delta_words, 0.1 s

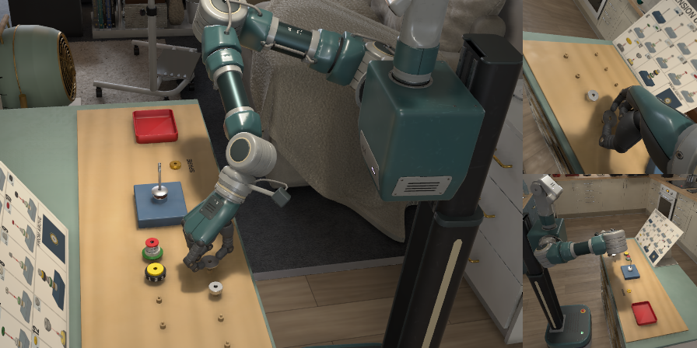R -37 864 918, 1 100 0, -74 0 -68, 17, tips 17 24 107, 17 67 108, 6 45 63, -10 43 56, -22 42 51. Base. Camera 894, 4 58 81, 100 -7 0

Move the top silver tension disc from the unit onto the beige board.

R down 14 tipaway 0 close 15t500506498i501492497m500500500r500500500l501499501 B500500500
